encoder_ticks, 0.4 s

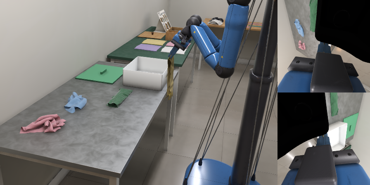R joints -35 -4 138 -17 -108 -64, 401 -67 1139, 49 -1 -87, 87 -1 49, 3. L joints -36 -4 137 -18 -108 -64, 402 55 1140, 49 0 -87, -87 1 -49, 3. Torso joints 842. Base. Camera 107 1773 1612, 25 -89 -38, -96 -29 4
1654,2000,3613,1852,814,1321,3,1637,2008,3606,1847,815,1323,3,842,0,0,2048

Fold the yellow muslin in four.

1651,1998,3617,1850,812,1322,6,1634,2006,3609,1846,813,1324,0,842,-7,-2,2048
